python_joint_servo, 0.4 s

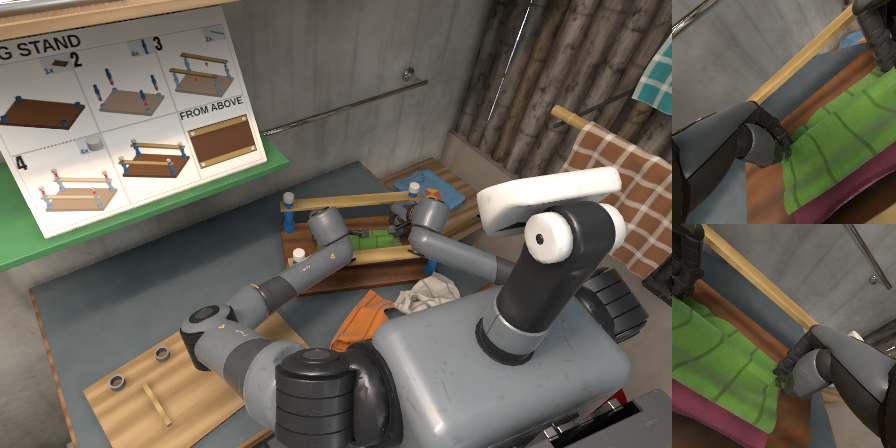R joints 18 43 -39 110 8 -70 61, 593 -201 850, 11 -1 -99, 98 -14 11, 0, tips 15 39 123, 24 49 125, 6 49 124, -13 48 121. L joints 48 33 -67 94 19 -60 64, 625 -9 848, 10 -3 -99, -96 26 -10, 0, tips 17 -47 122, 25 -59 124, 6 -55 125, -13 -51 121. Torso joints 655. Base. Camera -119 312 1730, 64 -30 -71, -36 -93 7
right.servo_j([0.321, 0.746, -0.674, 1.913, 0.143, -1.221, 1.056])
right.gripper.move(0.000)
right.move_thumb(0.015, 0.039, 0.123)
right.move_index(0.024, 0.049, 0.125)
right.move_middle(0.006, 0.049, 0.124)
right.move_ring(-0.013, 0.048, 0.121)
left.servo_j([0.838, 0.570, -1.165, 1.637, 0.333, -1.048, 1.111])
left.gripper.move(0.000)
left.move_thumb(0.017, -0.047, 0.122)
left.move_index(0.025, -0.059, 0.124)
left.move_middle(0.006, -0.055, 0.125)
left.move_ring(-0.013, -0.051, 0.121)
torso.move(0.655)
base.move(0.000, 0.000, 0.000)

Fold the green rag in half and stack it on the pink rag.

right.servo_j([0.338, 0.745, -0.665, 1.923, 0.220, -1.283, 1.027])
right.move_thumb(0.021, 0.065, 0.110)
right.move_index(0.023, 0.031, 0.116)
right.move_middle(0.006, 0.042, 0.120)
left.servo_j([0.854, 0.573, -1.159, 1.651, 0.416, -1.100, 1.076])
left.move_thumb(0.021, -0.072, 0.109)
left.move_index(0.023, -0.045, 0.119)
left.move_middle(0.006, -0.044, 0.121)
